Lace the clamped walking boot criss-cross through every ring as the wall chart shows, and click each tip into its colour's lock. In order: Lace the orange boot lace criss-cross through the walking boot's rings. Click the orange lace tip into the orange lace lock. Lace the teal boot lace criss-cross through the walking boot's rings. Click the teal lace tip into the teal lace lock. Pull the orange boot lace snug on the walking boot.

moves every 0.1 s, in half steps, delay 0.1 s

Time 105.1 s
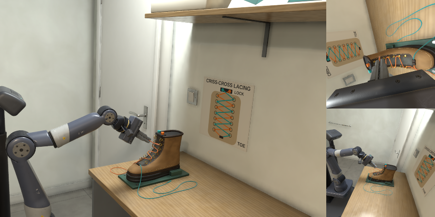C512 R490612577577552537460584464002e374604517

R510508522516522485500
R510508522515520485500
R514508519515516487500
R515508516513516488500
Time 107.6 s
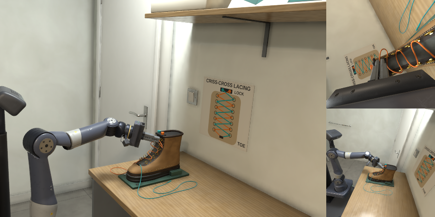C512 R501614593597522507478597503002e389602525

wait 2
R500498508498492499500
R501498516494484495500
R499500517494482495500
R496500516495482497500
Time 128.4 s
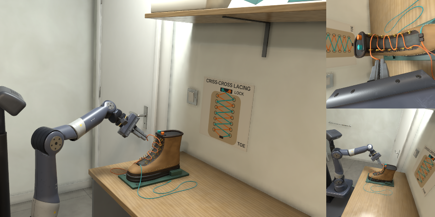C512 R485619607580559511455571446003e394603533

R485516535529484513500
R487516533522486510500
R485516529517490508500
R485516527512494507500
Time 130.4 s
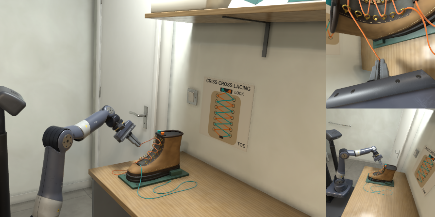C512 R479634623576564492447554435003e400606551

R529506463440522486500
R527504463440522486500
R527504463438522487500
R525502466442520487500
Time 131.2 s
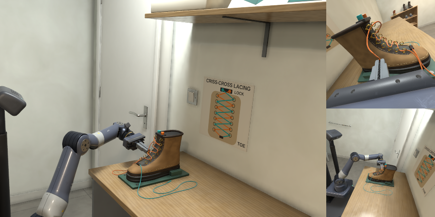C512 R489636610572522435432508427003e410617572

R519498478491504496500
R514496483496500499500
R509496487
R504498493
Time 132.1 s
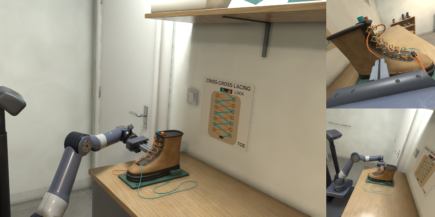C512 R493635606571516432430504428003e413618571

hold
hold
hold
R501500498
hold
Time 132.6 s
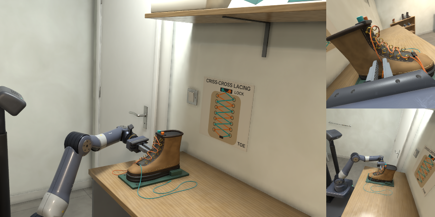C512 R493635605571516432430504428020e413618571

R499496498
R501488496
R501488496
hold
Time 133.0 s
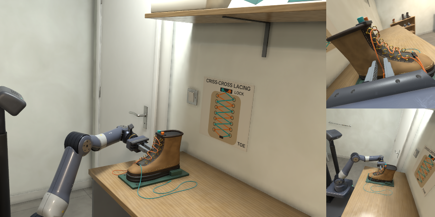C512 R493634605571516432430504428020e413617571

hold
hold
hold
hold
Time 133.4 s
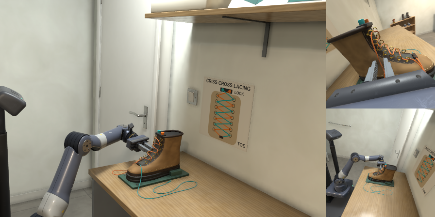C512 R493634605571516432430504428020e413617571

hold
hold
hold
hold
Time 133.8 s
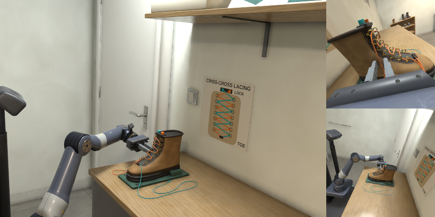C512 R493634605571516432430504428020e413617571

R498508501506502500503
R495520504512502499500
R491530507516502499500
R491534507518502499500
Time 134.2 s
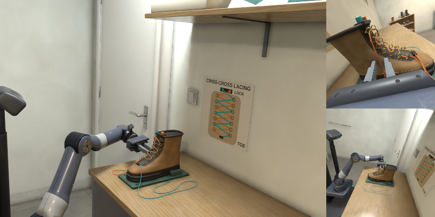C512 R493637606571520432430508429023e413618572

R495530506516502499500
R497522503515502500500
R498512499
hold
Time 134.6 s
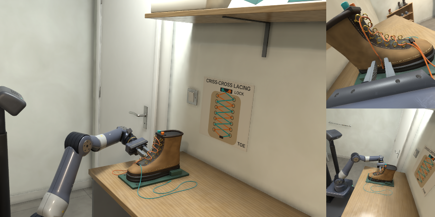C512 R492643608570527434429517432023e413618572

R501498498
hold
hold
hold
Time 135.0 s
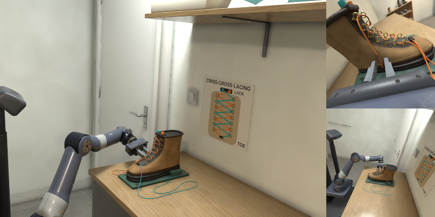C512 R492643607570527434429517432023e413618572

hold
R501500496500500500491
R504504493
R505504490
R504502491
hold
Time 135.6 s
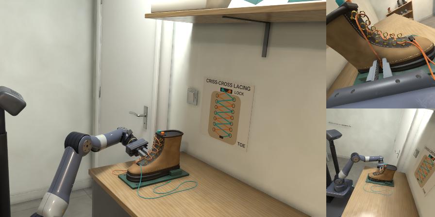C512 R492644607570527434429517432014e413618571

R504502493
R504502493500500500487
hold
hold
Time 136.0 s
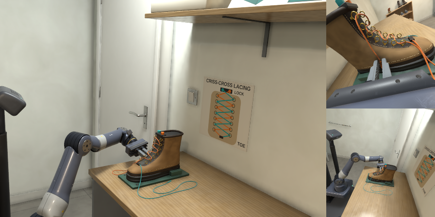C512 R492644606570526434429516432006e413618571

hold
hold
hold
R502500493502500499521
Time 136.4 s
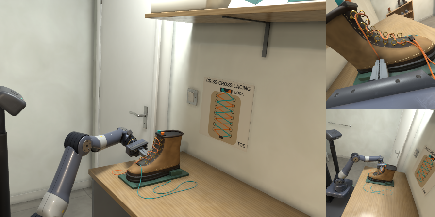C512 R492644607570527434429517431001e413618571

hold
hold
hold
hold
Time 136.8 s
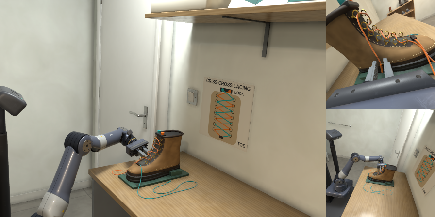C512 R493644608571527435430517431019e413617571

hold
R499500488501504502500
R495500491
R492498494
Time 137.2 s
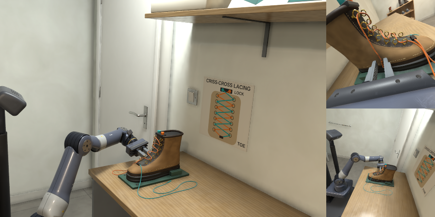C512 R492644607571527434430517431021e413618571

hold
hold
hold
R501500496500500500492
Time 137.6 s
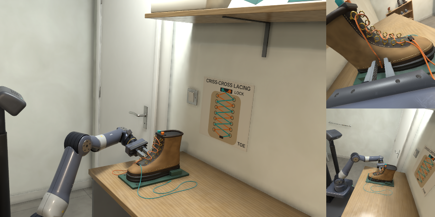C512 R492644607570527434429517432022e412618571

R504502491
R505502488
R507502490500500500486
R507502490
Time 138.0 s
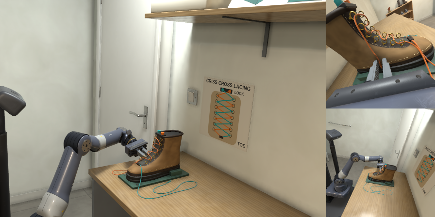C512 R491644606570527434429517432011e412617571

hold
hold
hold
hold
R505502490500500500522
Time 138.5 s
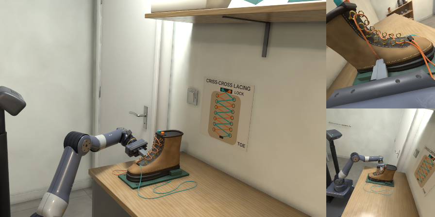C512 R492644606570527434429517432000e412617571

hold
hold
hold
R504502486
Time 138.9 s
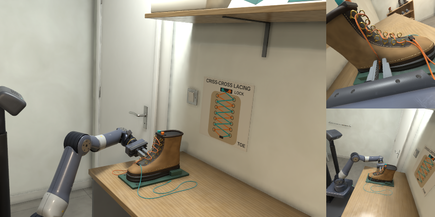C512 R492644607571526435430517431019e412617571

hold
R500502485
R495500489
R493500490
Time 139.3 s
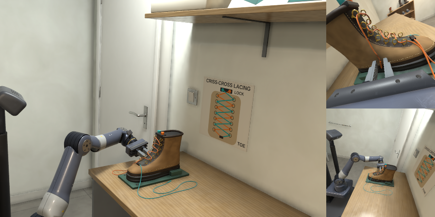C512 R492644607571526435430517431020e412617571

hold
hold
hold
R504500491500502500493
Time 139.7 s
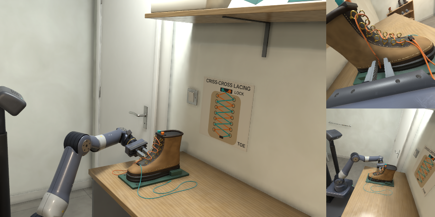C512 R492644607571527434430517431021e412617571

R507502490
R512504490
R514506492502500499486
R514506492
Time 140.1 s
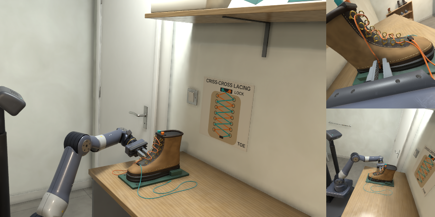C512 R491644606570526433429517432011e412618571

R514504492
hold
hold
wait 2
R510502491501500502522
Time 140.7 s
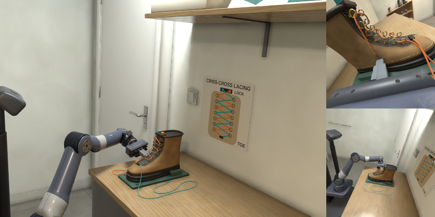C512 R492645607570527434429517432000e413618571

hold
hold
hold
hold
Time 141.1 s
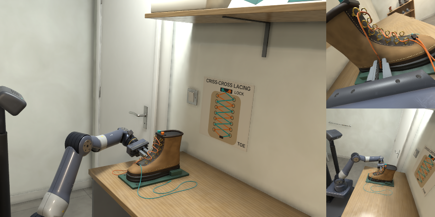C512 R494644608571527435430517430016e413618572

hold
hold
hold
hold
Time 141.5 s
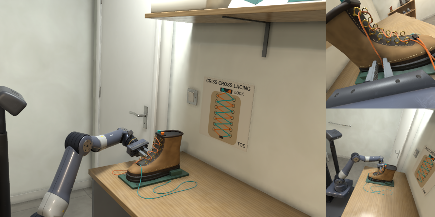C512 R493644608572527436431517430018e413618571

hold
hold
hold
hold
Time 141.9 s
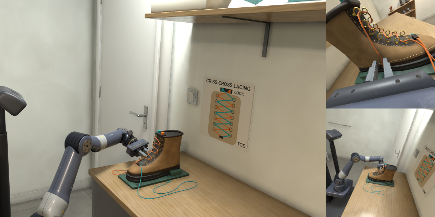C512 R493644608572527436431517430018e413618571

hold
hold
hold
hold
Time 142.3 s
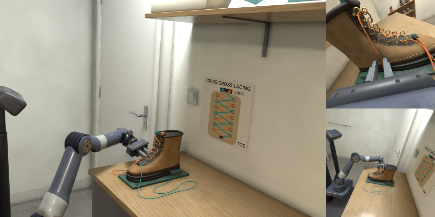C512 R493644608572527436431517430017e413618571

hold
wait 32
R498504480
R495502483
R492500486
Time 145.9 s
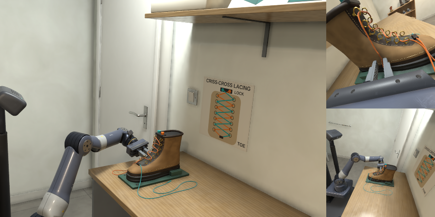C512 R493644608571527435430517430019e413618571

hold
R499500488500504500500
hold
hold
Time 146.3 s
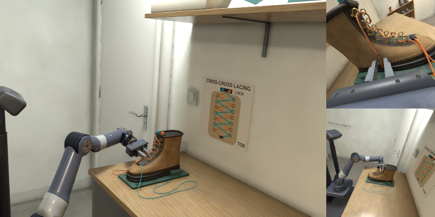C512 R493644608571527435430517431020e413618571

R497492490501510496500
R497486490504518491497
R502480493503520489496
R506482492502516491500
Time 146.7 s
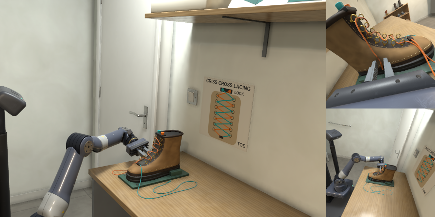C512 R492642607566525429425521437017e414619573

R507488490500510494500
R507496488
R507498490
R505498490500500500482
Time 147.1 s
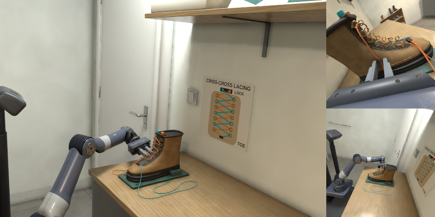C512 R493641606563523425422524442018e416622576

hold
hold
R509498495
hold
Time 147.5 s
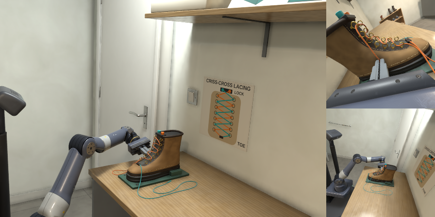C512 R493641606562523425422524443002e416622576

hold
hold
hold
R513490515518490497500
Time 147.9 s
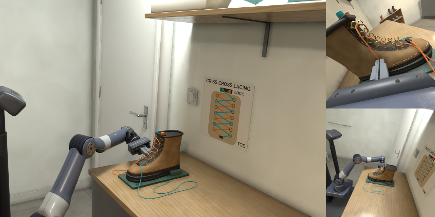C512 R493641606562523425421524443002e416622576

R517480539539480497500
R509472554553472497500
R505468559560468497500
R497462555566466498500
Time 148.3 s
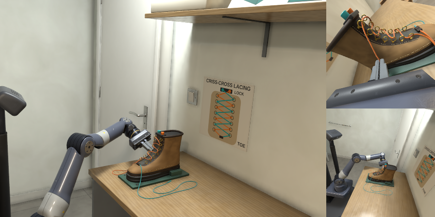C512 R496635616575544450433547442002e413618571

R488456551568466497500
R479450543570466498500
R473446535570464498500
R464440521570464498500
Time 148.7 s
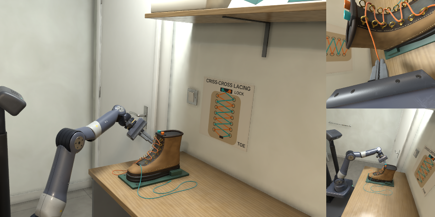C512 R492625626583556497448575459002e405608555

R455434511570466498500
R446430499568466497500
R440428492564468498500
R439434491554474499500
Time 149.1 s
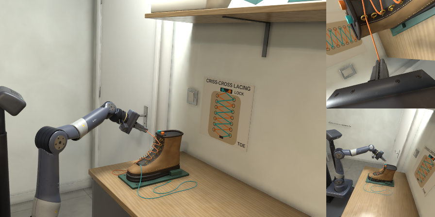C512 R483613627580545539457589485002e396603537

R444448495542480500500
R452462508527488500500
R459470518517494501500
R464478527509496502500
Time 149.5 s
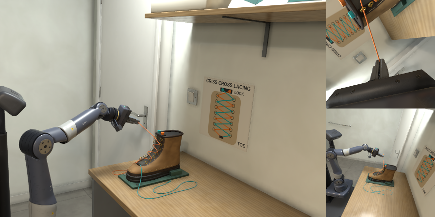C512 R473603626575532558458590505002e387602522

R465480531505496503500
R466484533503498503500
R466482533503498503500
R466484533503498503500
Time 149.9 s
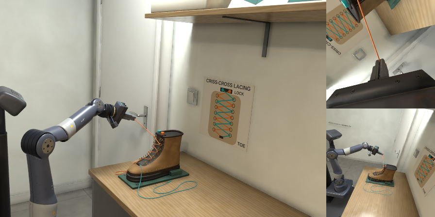C512 R467599632574532559455589509002e389602524

R464484533
R464482533502498501500
R464482535503498503500
R464484535505498503500
